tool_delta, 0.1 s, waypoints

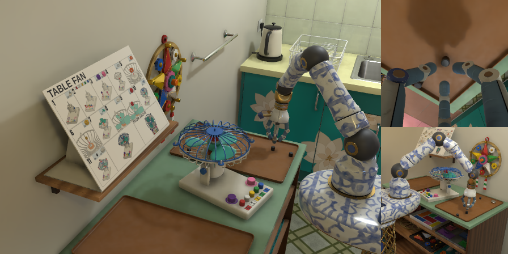R 406 943 1653, -6 99 -8, 30 9 95, 30, tips 0 -23 147, 20 11 146, -20 11 147. Base. Camera 1007, 1 47 88, 100 -2 0

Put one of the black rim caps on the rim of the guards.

R502500530500500501499t500499500i499500500m500500500 B500500500
